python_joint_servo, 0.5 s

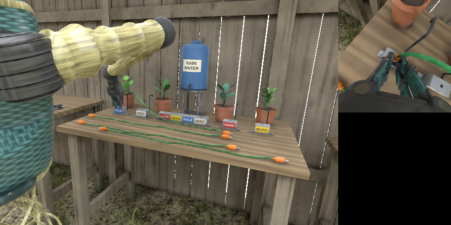R joints 104 -3 65 87 -105 -51 68, 762 335 74, 44 26 -86, 53 -85 1, 17. Torso joints 616. Camera -117 -751 377, 76 60 -25, 62 -78 3
arm.servo_j([1.814, -0.054, 1.141, 1.516, -1.835, -0.892, 1.194])
arm.gripper.move(0.017)
torso.move(0.616)

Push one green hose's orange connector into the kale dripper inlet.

arm.servo_j([1.793, -0.066, 1.130, 1.487, -1.798, -0.891, 1.157])
arm.gripper.move(0.000)
torso.move(0.615)
